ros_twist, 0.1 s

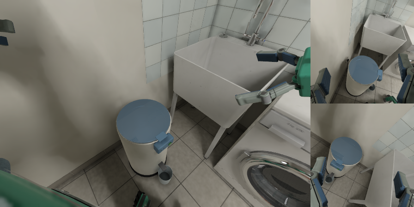R 423 -85 1100, 40 74 -55, 91 -27 31, 116. L 323 488 1154, 83 -34 -44, -16 -90 40, 116. Base. Camera 117 27 1275, 65 23 -73, 34 -94 0

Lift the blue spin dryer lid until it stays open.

right_twist: {linear: {x: 0.000, y: 0.000, z: 0.000}, angular: {x: 0.00, y: 0.00, z: 0.00}}
right_gripper: {position: 0.116}
left_twist: {linear: {x: 0.042, y: 0.003, z: -0.096}, angular: {x: -0.01, y: 0.30, z: 0.00}}
left_gripper: {position: 0.116}
cmd_vel: {linear: {x: 0.000, y: 0.000}, angular: {z: 0.00}}
